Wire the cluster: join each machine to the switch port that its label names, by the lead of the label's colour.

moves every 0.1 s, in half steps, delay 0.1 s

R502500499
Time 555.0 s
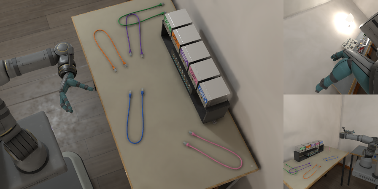C563 R447775384577493437437498423080t513490603i518589604m503590605e358787401

Rm500499500
Ri498500500m500484499
Ri496500500m500463488
Ri496500500m501453468
Ri497500500m502465463
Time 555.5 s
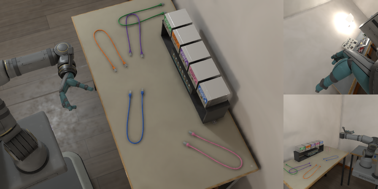C563 R447775384577493437437498423068t513490603i514589604m504552592e358787401

Rm501485473
hold
Rm500499494
hold
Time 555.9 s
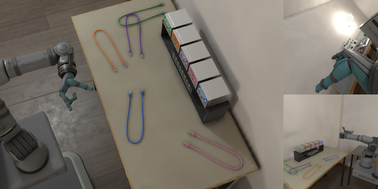C563 R447775384577493437437498423061t513489603i513589604m505537565e358787401

R503492497t500506501i500495501
R503480497t500509500i500490498
R503478497t500512495i500488493
Rt500513488i500487486
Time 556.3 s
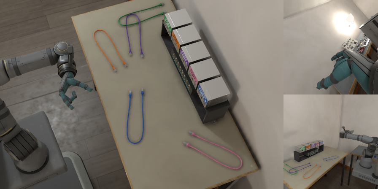C563 R447772384577493437437498423045t513499603i513577602m505536563e358786400

Rt500511487i500489489
Rt500510491i500490494
Rt501511496i501490499
Rt501510499i501490500
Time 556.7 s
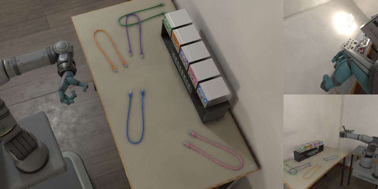C563 R447772384577493437437498423024t513513591i513563592m505536563e358786400

Rt501509500i501495500
Rt500502500i500499500
R506498498t500504498i501492497m500500498
Rt499496500i500498500m500500499
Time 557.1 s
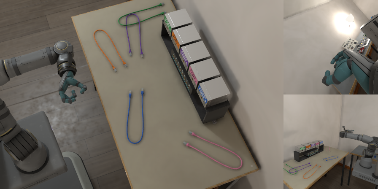C563 R447772384577493437437498423013t514521591i514557591m505536562e358786400

Rt500501500
Rt501507498i501494498
Rt502518493i503484491m500500498
Rt500501500i500501500m500500501
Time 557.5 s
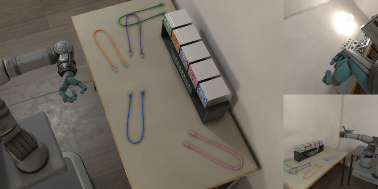C563 R448771384577493437437498423002t514528588i516548588m505536561e358786400

Rt500495502i499508503
R502490499e500490500
R502472499e500472500
R502452499e500456500
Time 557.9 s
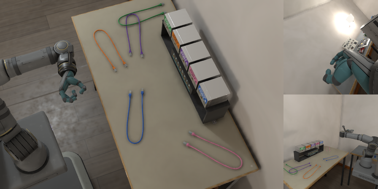C563 R447770384577493437437498423010t514523590i515556591m505536562e358785400

R504442499e503448500
R504440499e503448500
R504448499e500450500
R502464499e498456501
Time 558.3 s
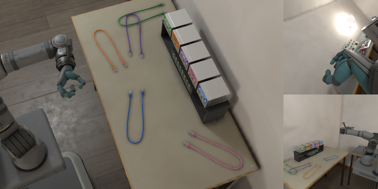C563 R448760384577493437437498423011t514523590i515556591m505536562e359776400

hold
hold
R503500497
hold
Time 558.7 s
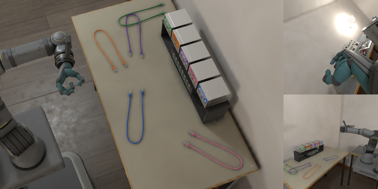C563 R448758384577493437437498423011t514523590i515556591m505536562e358772400

hold
hold
B502499499
B511495497
B524488493
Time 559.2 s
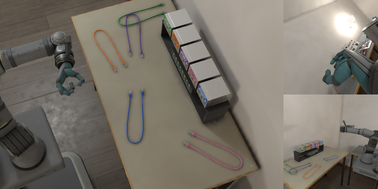C563 R448757384577492437436498423011t514523590i515556591m505536562e360772400

B537481489
B547476486
B554473484
B557472483
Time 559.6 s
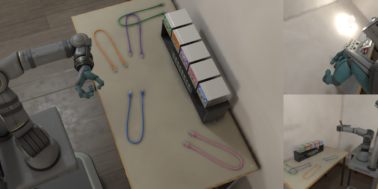C563 R470758380575493434434498425011t514523590i515556591m505536562e381772400

B556472483
B552474485
B544478487
B534484490
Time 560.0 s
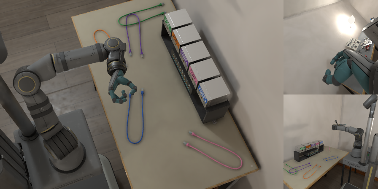C563 R495758376572493431430498428011t514523590i515556591m505536562e407772399

B520490494
hold
hold
hold
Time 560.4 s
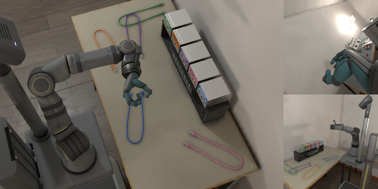C563 R500758374571493430430498429011t514523590i515556591m505536562e413772399

hold
hold
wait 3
R506498495500498500500
R512494487498494501500e500488484
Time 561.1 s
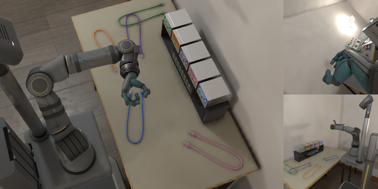C563 R500757374571493430430498429011t514523590i515556591m505536562e413772399

R523488477495490504500e502476469
R536486468492484507500e504466454
R553490461489478509500e511458440
R572500461486470515500e519452427
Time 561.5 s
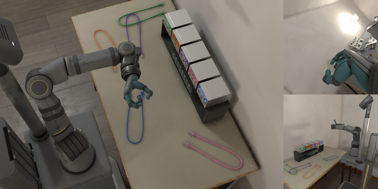C563 R504756371576492435435494424011t514523590i515556591m505536562e414767392

R593518466483462520500e531448417
R613544483481452527500e547450411
R629578507477442534500e567454409
R638618538475432541500e585462412
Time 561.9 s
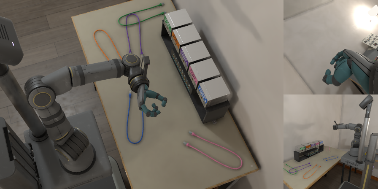C563 R521760367589497455456479413011t514523590i515556591m505536562e421758377

R634664576471420549500e604472424
R613710616470410556500e619486441
R573752652469402565500e627500463
R520784677470396569500e631516486
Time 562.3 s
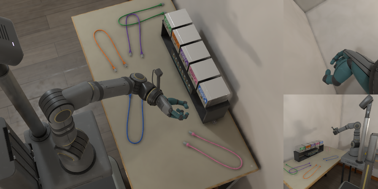C563 R543790382598522499509457410011t514523590i515556591m505536562e442755365

R462798690473390572500e628530510
R415778685482390564500e614540533
R393728663497400554500e587542551
R391674633509416543500e561540561
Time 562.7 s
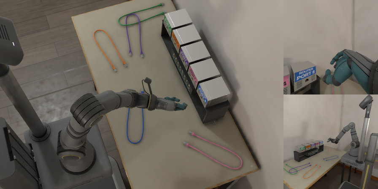C563 R536840416565559548574463444011t514523590i515556591m505536562e463761370

R397634604512430538500e538536565
R404612579508442536500e524532561
R410596555504450534500e513528558
R420582536501460531500e507526550
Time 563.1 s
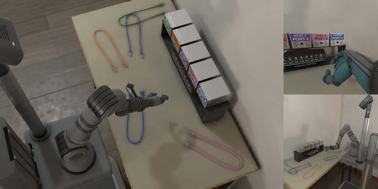C563 R516865435526566570597485479011t514523590i515556591m505536562e469767381

R435566520498470525500e503520540
R453548510497478518500e501516528
R471528504e499508517
R487512501498494504500e499504508
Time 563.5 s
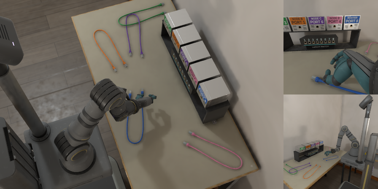C563 R504876439503569572600499497011t514523590i515556591m505536562e469771387

hold
hold
hold
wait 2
R500498500
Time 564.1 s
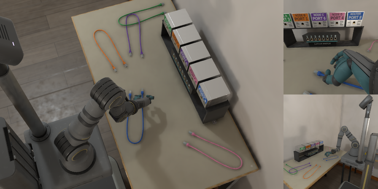C563 R503877439501570572600500499011t514523590i515556591m505536562e469771387

hold
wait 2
R494524524501502502500t499496500i499503500
R489546545501506502500
R489546545
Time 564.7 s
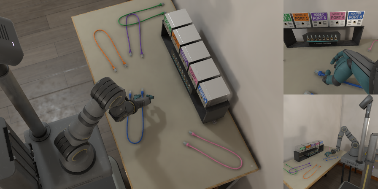C563 R502881442502569572600500498014t514520590i514559591m505536562e471774391

R494526524
hold
hold
hold
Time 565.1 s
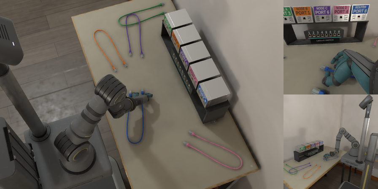C563 R501884445503569572600500496016t514519590i514559591m505536562e472777394

R502500499
R502502499
R502504499
R502506499
R502506499
R502506499
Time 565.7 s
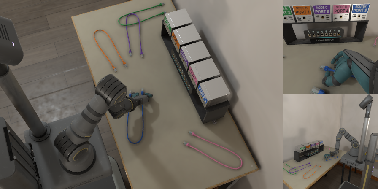C563 R501885445503569572600500496016t514519590i514559591m505536562e473778394

R502506499
R502506499
R500506500
R500506500
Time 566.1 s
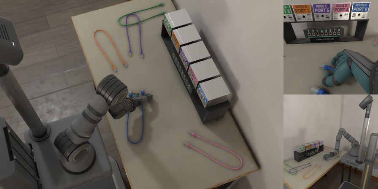C563 R501886445503569572600500496016t514519590i514559591m505536562e473779395

R500506500
R502506499
R502506499
R502506499
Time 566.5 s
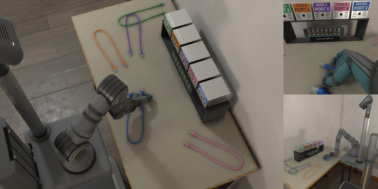C563 R501887446503569572600500496016t514519590i514559591m505536562e474780396

R502506499m500501500
R502508499
R502500499
Rt500500501m501501501
Ri500501501
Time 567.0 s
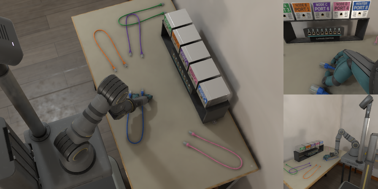C563 R501887446503569572600500496016t514519590i514559591m505537562e474780396

hold
Rm500500501
hold
Rm499500501
hold
R500502497
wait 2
Rm500500501
R502500496i499500500
hold
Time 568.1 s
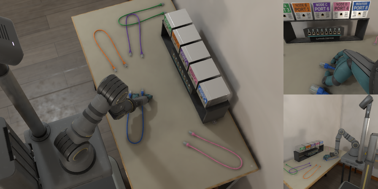C563 R501887445503569572600500496016t514519591i514560592m505536563e474780396

Ri500499499m500500501
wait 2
Rt500505500i500496501
Rm500501500
Ri500495501
Ri501495500
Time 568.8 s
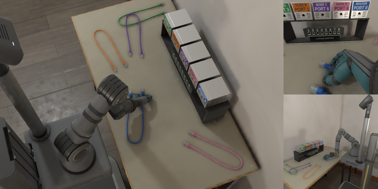C563 R501887445503569572600500496011t514523591i514556592m505537563e474780395

Ri501494500
Rt501502500i501494500
Rt500503500i500494500
Rt500503500i500494500
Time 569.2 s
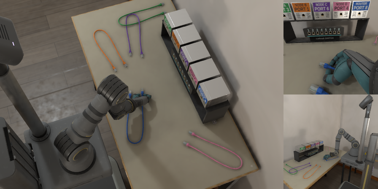C563 R501887445503569572600500496006t515525591i515550592m505537562e474780395

Rt500503499i500499499
Rt500503500
Rt500504500i500501499
Rt500504500
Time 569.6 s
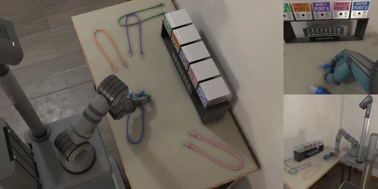C563 R501887445503569572600500496001t515528591i515548592m505537562e474780395

Rt500504500
Rt500500499
Rt501511494i502489494m500500499
Rt503521485i505480485m500500497
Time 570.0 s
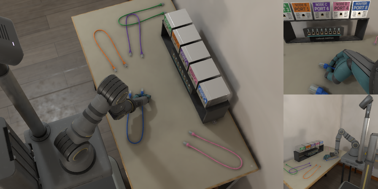C563 R501887445503569572600500496000t515531591i515548592m505537562e474780395

Rt504524482i505478481
Rt504521485i505480485m500500497
R502496499t503517489i504483489m500500497
R502492499t502514491i503486491
